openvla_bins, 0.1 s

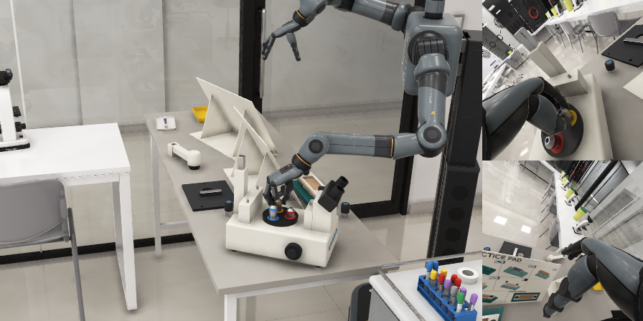R 145 -373 2328, -2 92 39, -98 -9 17, 96, tips 17 -13 122, 29 106 123, 6 107 125, -18 107 121. L 117 127 2043, -3 91 41, 98 -5 18, 16, tips 17 -30 123, 25 -62 124, 6 -62 124, -14 -43 56. Base. Camera 1059, 2 -92 -39

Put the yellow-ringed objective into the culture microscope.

128 128 128 128 128 128 255 128 128 128 128 128 128 128 128 128 128 128 128 128 128 128 127 162 143 3 128 128 128 128 128 128 128 128 128 128 128 128 128 128 128
